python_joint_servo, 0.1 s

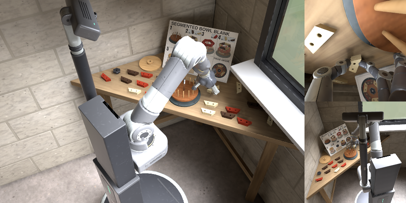R joints 14 34 32 116 -70 28 -24, 634 102 25, 38 -1 -93, 11 99 3, 20, tips 0 -24 175, 30 112 167, 0 20 176, -30 112 167. Torso joints 741. Base. Camera -348 -732 1355, 37 55 -75, 79 -61 -6
arm.servo_j([0.243, 0.592, 0.552, 2.020, -1.227, 0.488, -0.416])
arm.gripper.move(0.020)
arm.move_thumb(0.000, -0.024, 0.175)
arm.move_index(0.030, 0.112, 0.167)
arm.move_middle(0.000, 0.020, 0.176)
arm.move_ring(-0.030, 0.112, 0.167)
torso.move(0.741)
base.move(0.000, 0.000, 0.000)

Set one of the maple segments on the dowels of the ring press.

arm.servo_j([0.245, 0.594, 0.554, 2.020, -1.224, 0.484, -0.415])
arm.gripper.move(0.006)
arm.move_thumb(0.000, 0.003, 0.163)
arm.move_index(0.030, 0.104, 0.172)
arm.move_middle(0.000, -0.017, 0.157)
arm.move_ring(-0.030, 0.104, 0.172)
